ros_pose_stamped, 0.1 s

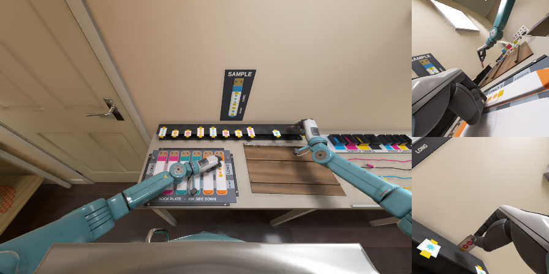R 604 -458 130, 77 -1 -64, 64 -13 76, 0, tips 15 38 124, 17 49 125, 6 44 66. L 437 -65 18, 29 -52 -80, -40 70 -59, 0, tips 21 -44 80, 17 -50 125, 6 -43 74. Base. Head 0 50. Camera 110 0 627, 64 0 -77, 0 -100 0
right_pose: {position: {x: 0.6038, y: -0.4582, z: 0.1295}, orientation: {x: 0.681, y: 0.598, z: 0.314, w: 0.283}}
right_gripper: {position: 0.0000}
right_thumb: {thumb_x: 0.0154, thumb_y: 0.0379, thumb_z: 0.1237}
right_index: {index_x: 0.0169, index_y: 0.0493, index_z: 0.1249}
right_middle: {middle_x: 0.0061, middle_y: 0.0436, middle_z: 0.0663}
left_pose: {position: {x: 0.4375, y: -0.0653, z: 0.0180}, orientation: {x: -0.246, y: 0.917, z: -0.303, w: 0.078}}
left_gripper: {position: 0.0000}
left_thumb: {thumb_x: 0.0214, thumb_y: -0.0438, thumb_z: 0.0803}
left_index: {index_x: 0.0169, index_y: -0.0495, index_z: 0.1251}
left_middle: {middle_x: 0.0058, middle_y: -0.0434, middle_z: 0.0742}
base: {forward: 0.0000, left: 0.0000, turn_left: 0.000}
head: {pan: 0.001, tilt: 0.872}

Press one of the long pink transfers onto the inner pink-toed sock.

right_pose: {position: {x: 0.6044, y: -0.4582, z: 0.1291}, orientation: {x: 0.681, y: 0.598, z: 0.314, w: 0.283}}
right_thumb: {thumb_x: 0.0161, thumb_y: 0.0420, thumb_z: 0.1228}
right_index: {index_x: 0.0171, index_y: 0.0486, index_z: 0.1243}
right_middle: {middle_x: 0.0061, middle_y: 0.0437, middle_z: 0.0662}
left_pose: {position: {x: 0.4385, y: -0.0642, z: 0.0140}, orientation: {x: -0.247, y: 0.918, z: -0.299, w: 0.079}}
left_thumb: {thumb_x: 0.0219, thumb_y: -0.0443, thumb_z: 0.0806}
left_index: {index_x: 0.0178, index_y: -0.0450, index_z: 0.1232}
left_middle: {middle_x: 0.0058, middle_y: -0.0434, middle_z: 0.0741}
head: {pan: 0.000, tilt: 0.871}
